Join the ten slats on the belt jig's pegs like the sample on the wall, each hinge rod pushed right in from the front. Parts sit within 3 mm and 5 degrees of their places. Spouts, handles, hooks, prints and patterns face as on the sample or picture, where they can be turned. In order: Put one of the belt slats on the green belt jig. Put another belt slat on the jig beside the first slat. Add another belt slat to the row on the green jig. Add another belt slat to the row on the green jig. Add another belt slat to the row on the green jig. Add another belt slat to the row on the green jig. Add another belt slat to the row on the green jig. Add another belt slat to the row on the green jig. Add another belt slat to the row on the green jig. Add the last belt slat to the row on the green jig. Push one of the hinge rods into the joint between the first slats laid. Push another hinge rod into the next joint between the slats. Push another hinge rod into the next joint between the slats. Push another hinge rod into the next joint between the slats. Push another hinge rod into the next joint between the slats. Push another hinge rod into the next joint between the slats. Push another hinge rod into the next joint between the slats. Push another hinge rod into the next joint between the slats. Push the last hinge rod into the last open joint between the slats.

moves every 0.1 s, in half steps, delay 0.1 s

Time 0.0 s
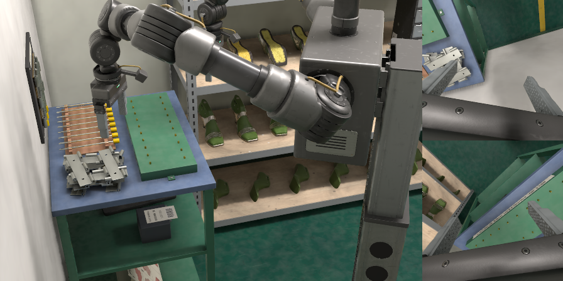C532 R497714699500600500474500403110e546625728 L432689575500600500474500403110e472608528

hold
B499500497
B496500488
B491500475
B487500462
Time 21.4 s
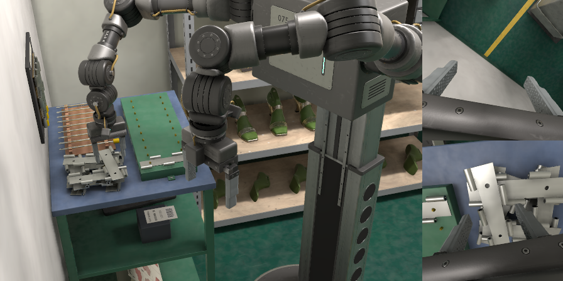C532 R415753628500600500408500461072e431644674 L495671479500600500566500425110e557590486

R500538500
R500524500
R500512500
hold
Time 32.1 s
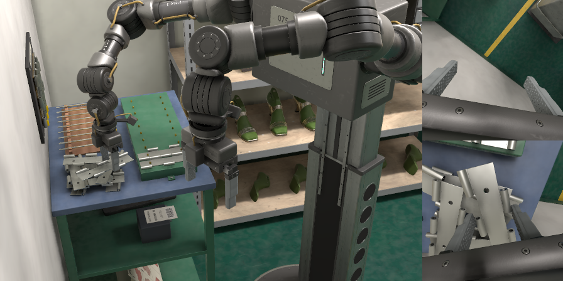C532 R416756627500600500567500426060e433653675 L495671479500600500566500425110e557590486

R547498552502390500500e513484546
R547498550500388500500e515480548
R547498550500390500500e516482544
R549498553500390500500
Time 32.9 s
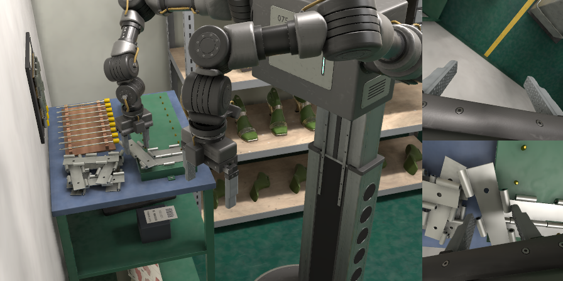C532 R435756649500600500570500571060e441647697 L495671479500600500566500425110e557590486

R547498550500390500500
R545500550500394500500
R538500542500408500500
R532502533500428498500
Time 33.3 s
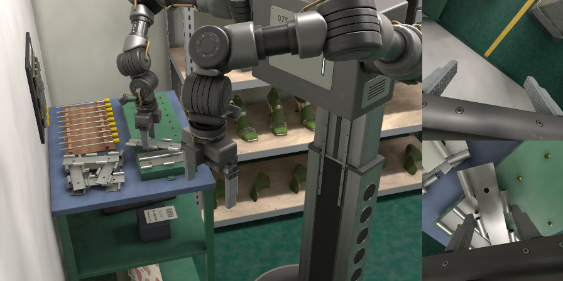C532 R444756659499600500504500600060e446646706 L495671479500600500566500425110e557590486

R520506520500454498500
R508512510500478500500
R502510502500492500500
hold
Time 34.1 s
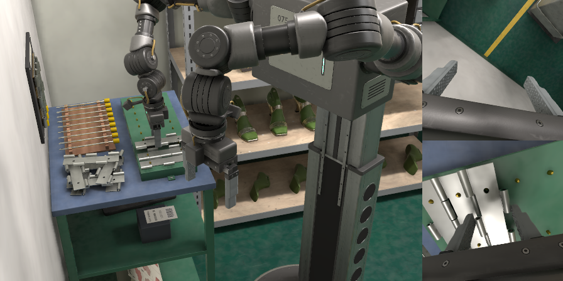C532 R448759663500600500475500597060e448646708 L495671479500600500566500425110e557590486

R502506500e495500493
R502514500e490500488
R500518498e492506488
R500516500
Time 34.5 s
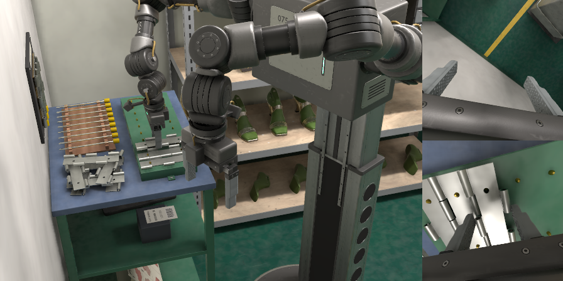C532 R448761663500600500474500597060e446646706 L495671479500600500566500425110e557590486

R502510500
hold
hold
hold
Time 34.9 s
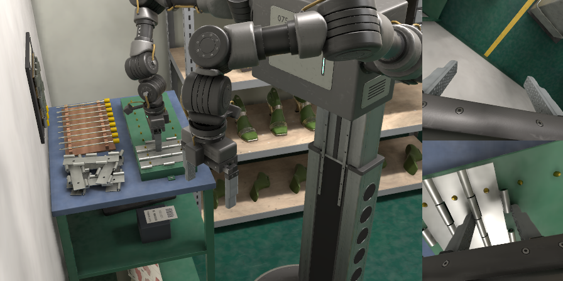C532 R448763663500600500474500597060e446647705 L495671479500600500566500425110e557590486

R502500500500500500512
hold
hold
hold
hold
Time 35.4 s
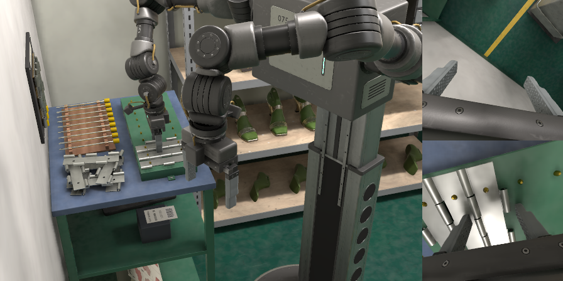C532 R448763663500600500474500597072e446647705 L495671479500600500566500425110e557590486

R498492500
R496480499
R485462495
R468448487500504500500
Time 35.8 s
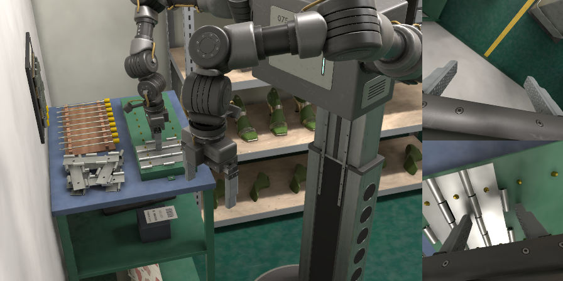C532 R447760663500600500474500597072e446647706 L495671479500600500566500425110e557590486

R432454474500506500500
R399470463500510500500
R373488454500512500500
R361496450500512500500e452506423
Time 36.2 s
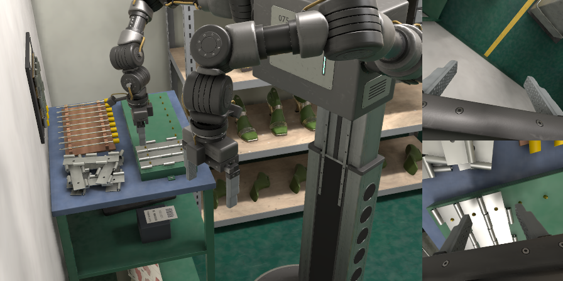C532 R433753657500600500479500598072e445644705 L496671479500600500566500425110e557590486

R355500449500512500500e449506410
R359498451502512500500e452510403
R374498456502510500500e462510405
R392498460500510502500
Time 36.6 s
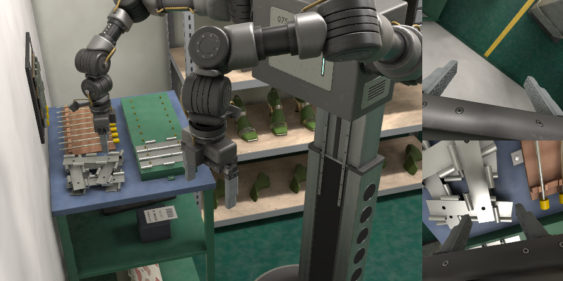C532 R404752647501600500487500599072e436646688 L495671479500600500566500425110e557590486

R426500473
R458502485502504502500
R484500497
R496500501
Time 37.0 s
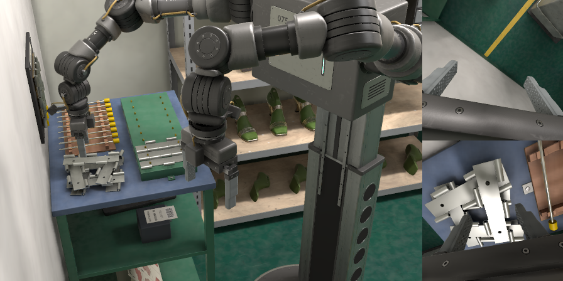C532 R391752642500600500491500600072e431648674 L495671479500600500566500425110e557590486

hold
hold
hold
R500504500
R500512500
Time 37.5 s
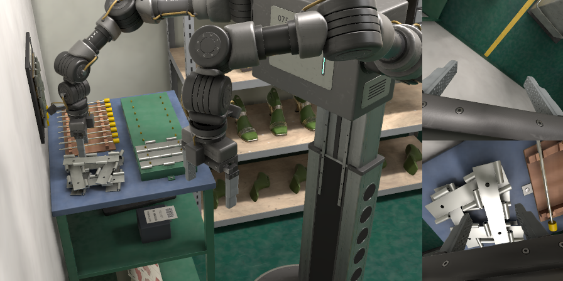C532 R391752642500600500491500600072e431648673 L495671479500600500566500425110e557590486

R500524500
R502536500
R502542500
R500538500
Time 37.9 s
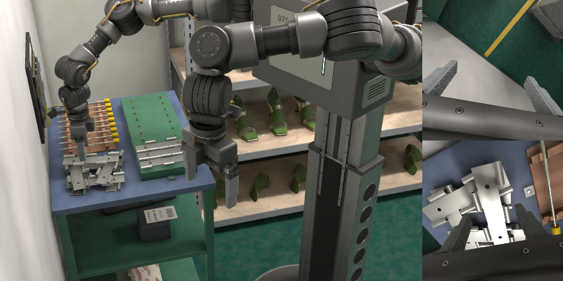C532 R391757642500600500491500600072e431650671 L495671479500600500566500425110e557590486

R500526500
R500512500
hold
hold
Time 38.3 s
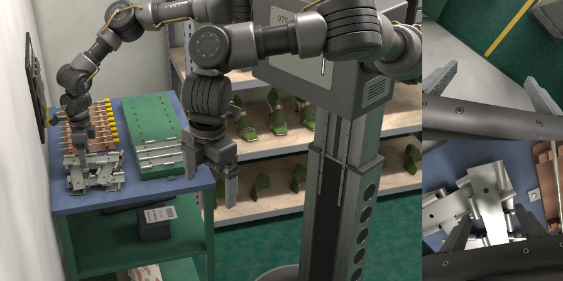C532 R391762642500600500491500600072e431654669 L495671479500600500566500425110e557590486

R500500500500500500476
hold
hold
hold
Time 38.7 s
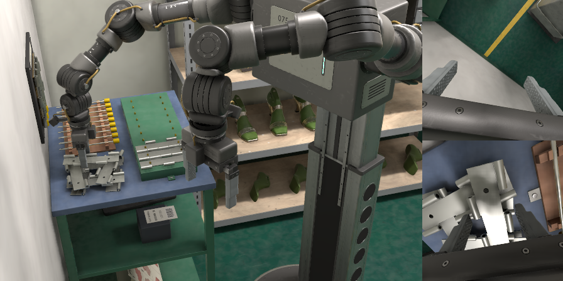C532 R391763642500600500491500600060e431654669 L495671479500600500566500425110e557590486

hold
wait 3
R500492500
R500484500
R502470500500504500500
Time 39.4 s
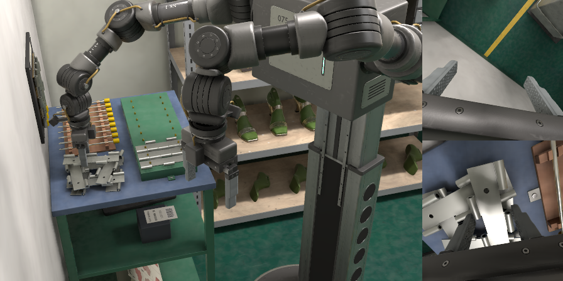C532 R391762642500600500491500600060e431654669 L495671479500600500566500425110e557590486

R509464504498510500500
R524468511498528500500
R541482520500552500500
R561494533500578498500
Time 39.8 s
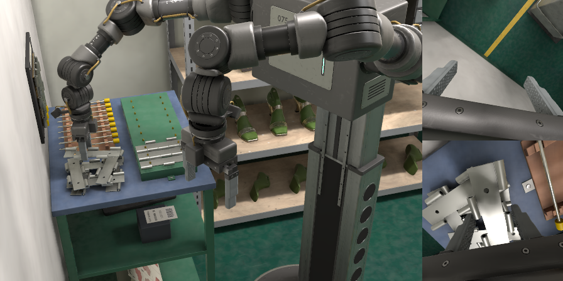C532 R394756643499600500505500600060e432651674 L495671479500600500566500425110e557590486

R571498541500596498500
R579498544500606498500e528492573
R581498543500610500500e532492572
R585498544498612500500e535490570
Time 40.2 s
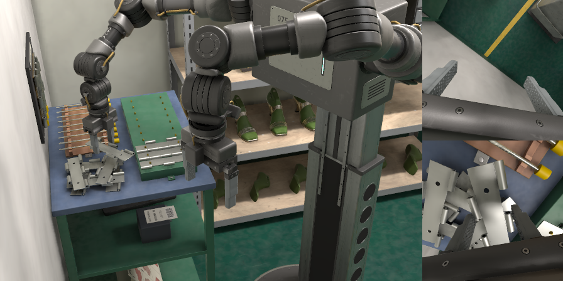C532 R407756651500600500565500576060e437650688 L495671479500600500566500425110e557590486

R583498545498610500500e536486566
R583498545498612498500
R583498545500612498500
R583498543500612498500
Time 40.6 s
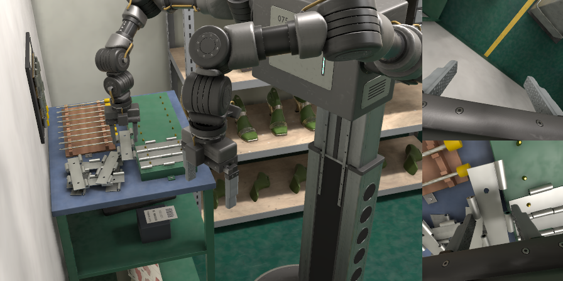C532 R426756662500600500600500499060e445647704 L495671479500600500566500425110e557590486

R581498543500610500500
R583498545498612500500
R581498543498610500500
R577498542498604498500
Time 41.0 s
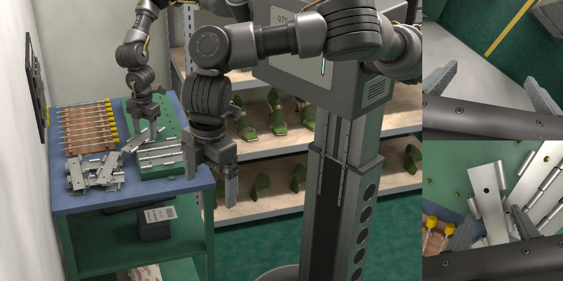C532 R440756669499600500578501437060e451645712 L495671479500600500566500425110e557590486

R570498537500594498500
R553504529500570500500
R533508517500544500500
R515510507500520500500
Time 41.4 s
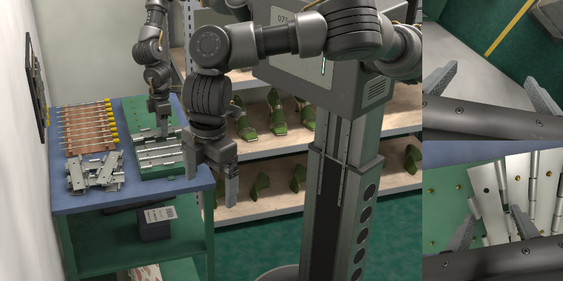C532 R452757676500600500531500405060e456641718 L495671479500600500566500425110e557590486

R504508501
hold
R500500500
hold
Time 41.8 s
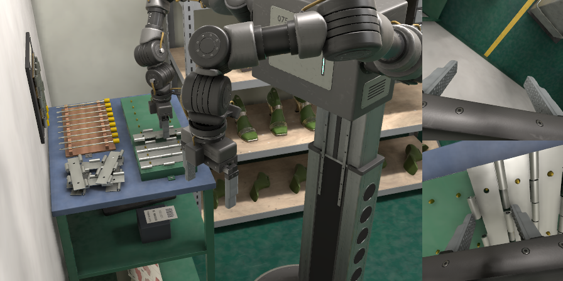C532 R453759677500600500526500403060e456642718 L495671479500600500566500425110e557590486

hold
hold
R498502498
R498506498
R498514500
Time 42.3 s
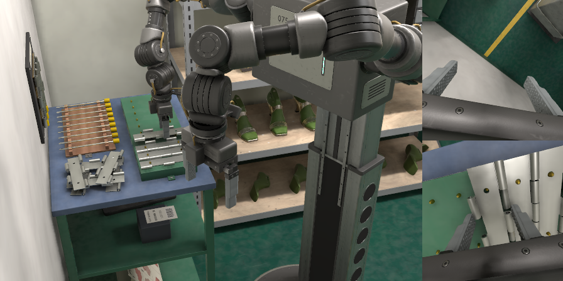C532 R453759677500600500526500403060e456642718 L495671479500600500566500425110e557590486

R500518502
R500518500
R500512498
hold
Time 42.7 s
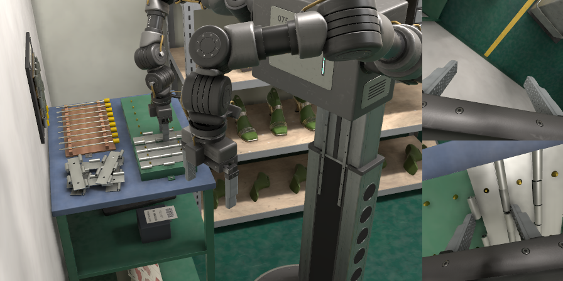C532 R453762676500600500526500403060e455643716 L495671479500600500566500425110e557590486

hold
hold
hold
R500502500500500500512
hold
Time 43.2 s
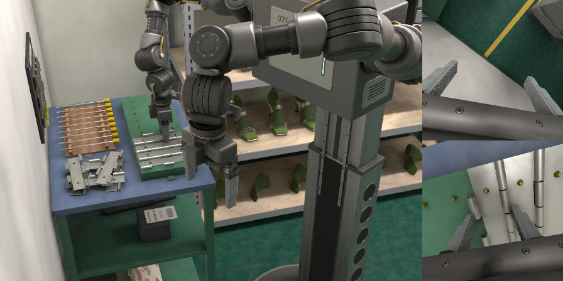C532 R453763676500600500526500403060e454644716 L495671479500600500566500425110e557590486

hold
hold
R500496500
R500490500
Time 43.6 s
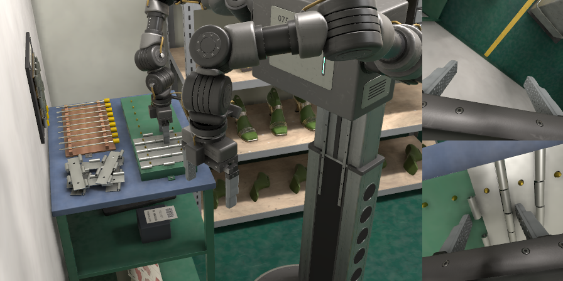C532 R453763677500600500526500403071e455644716 L495671479500600500566500425110e557590486

R495476495500496500500
R483462484500486500500
R458460463500466500500
R430474441502444500500
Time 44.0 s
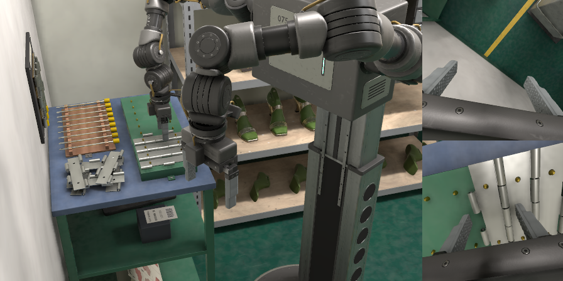C532 R451758674500600500532500405072e455642716 L495671479500600500566500425110e557590486

R406490420502424500500e449528441
R390498409500414500500e438530420
R384500405500410500500
R388500406500410500500
